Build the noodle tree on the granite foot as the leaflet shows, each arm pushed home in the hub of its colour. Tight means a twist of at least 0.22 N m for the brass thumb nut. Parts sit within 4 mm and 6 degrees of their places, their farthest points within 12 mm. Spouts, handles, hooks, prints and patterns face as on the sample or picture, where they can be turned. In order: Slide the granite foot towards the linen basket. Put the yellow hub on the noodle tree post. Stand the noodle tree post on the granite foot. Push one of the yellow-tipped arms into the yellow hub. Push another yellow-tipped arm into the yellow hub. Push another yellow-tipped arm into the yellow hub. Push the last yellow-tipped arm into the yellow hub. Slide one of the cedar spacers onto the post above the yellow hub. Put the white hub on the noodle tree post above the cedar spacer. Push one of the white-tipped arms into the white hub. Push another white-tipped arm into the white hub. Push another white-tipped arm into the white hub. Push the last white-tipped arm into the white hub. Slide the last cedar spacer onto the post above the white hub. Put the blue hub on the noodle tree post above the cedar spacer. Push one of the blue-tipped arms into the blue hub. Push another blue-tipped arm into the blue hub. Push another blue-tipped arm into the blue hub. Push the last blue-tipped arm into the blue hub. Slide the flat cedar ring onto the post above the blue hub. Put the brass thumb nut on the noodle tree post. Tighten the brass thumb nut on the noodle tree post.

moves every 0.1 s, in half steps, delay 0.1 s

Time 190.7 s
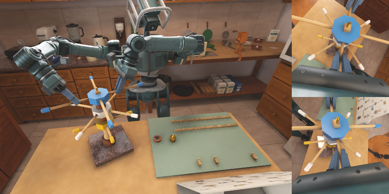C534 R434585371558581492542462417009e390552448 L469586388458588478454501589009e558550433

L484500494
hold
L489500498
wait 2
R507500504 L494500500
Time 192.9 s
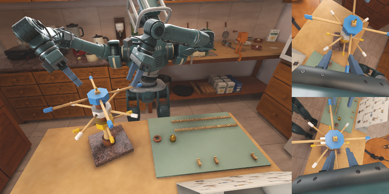C534 R441565374550586494550465421040e397542448 L488573385457588481462501592056e569547435

R573462506496492513500 L570502469500512500500
R555470504496492510500 L554502476500508500500
R538478502498494506500 L539502484500506500500
R517490502500498503500 L517502493
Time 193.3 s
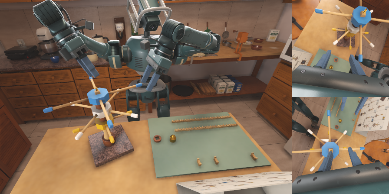C534 R455558375542590494557468425048e407535444 L501574380456588486469500595058e577550435

L504500498
hold
hold
hold
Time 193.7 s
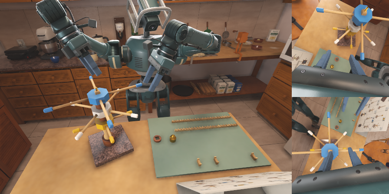C534 R456557375542591494558469425048e409534444 L503574379455588486470500595058e578551436

B499504497
B498510492
B497516486
B497522481
B496528476
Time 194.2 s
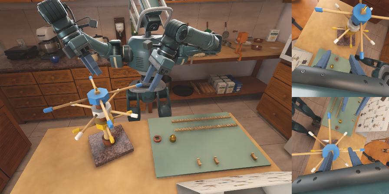C534 R457557378542591493556469423048e412535449 L503574380455588487472500596058e581551434

B495532473
R503500500 B494534471
B494536469
B494535470
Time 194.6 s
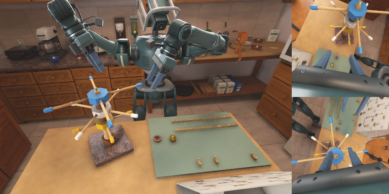C534 R459557385541591490549469419048e421535460 L506574384454588491480500598058e588551431

B495534471
B495531473
B496526477
B496521482
